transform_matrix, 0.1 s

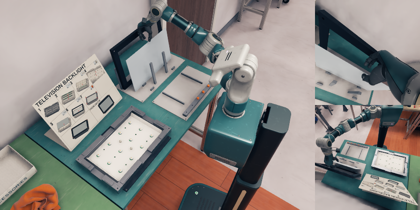R 636 -466 245, -13 3 -99, 97 -21 -14, 26, tips 15 26 124, 24 67 125, 6 68 125, -10 40 66, -21 39 60. Base. Camera 29 692 1205, 28 -59 -76, -91 -42 -1
matrix: 0.212 0.968 -0.132 0.636 0.977 -0.209 0.033 -0.466 0.004 -0.136 -0.991 0.245; gripper: 0.026; thumb: 0.015 0.026 0.124; index: 0.024 0.067 0.125; middle: 0.006 0.068 0.125; ring: -0.010 0.040 0.066; little: -0.021 0.039 0.060
base: 0.000 0.000 0.000

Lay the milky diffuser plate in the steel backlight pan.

matrix: 0.212 0.969 -0.130 0.635 0.977 -0.210 0.026 -0.465 -0.002 -0.132 -0.991 0.237; thumb: 0.015 0.027 0.124; middle: 0.006 0.067 0.125; little: -0.021 0.038 0.059
